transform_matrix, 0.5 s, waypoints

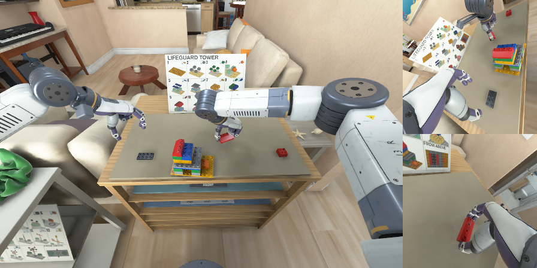R 579 -106 65, 0 0 -100, 44 -90 0, 60, tips 15 7 125, 24 82 126, 7 82 125, -10 41 58, -22 41 53. L 505 243 165, 0 0 -100, -71 70 0, 71, tips 15 -4 124, 24 -90 125, 6 -90 125, -10 -40 66, -21 -39 59. Base. Head 0 45. Camera 132 0 521, 71 0 -71, 0 -100 0
right matrix: 0.897 0.441 0.002 0.579 0.441 -0.897 0.001 -0.106 0.002 0.000 -1.000 0.065; gripper: 0.060; thumb: 0.015 0.007 0.125; index: 0.024 0.082 0.126; middle: 0.007 0.082 0.125; ring: -0.010 0.041 0.058; little: -0.022 0.041 0.053
left matrix: -0.702 -0.712 0.001 0.505 -0.712 0.702 0.002 0.243 -0.002 0.001 -1.000 0.165; gripper: 0.071; thumb: 0.015 -0.004 0.124; index: 0.024 -0.090 0.125; middle: 0.006 -0.090 0.125; ring: -0.010 -0.040 0.066; little: -0.021 -0.039 0.059
base: 0.000 0.000 0.000
head: 0.001 0.785

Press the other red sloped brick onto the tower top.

right matrix: 0.509 0.861 0.005 0.517 0.861 -0.509 0.003 -0.021 0.005 0.002 -1.000 0.145; gripper: 0.045; thumb: 0.015 0.013 0.125; index: 0.024 0.079 0.125; middle: 0.006 0.078 0.124; ring: -0.010 0.042 0.057; little: -0.021 0.041 0.053
left matrix: -0.702 -0.713 0.001 0.505 -0.713 0.702 0.002 0.244 -0.002 0.001 -1.000 0.164; gripper: 0.070
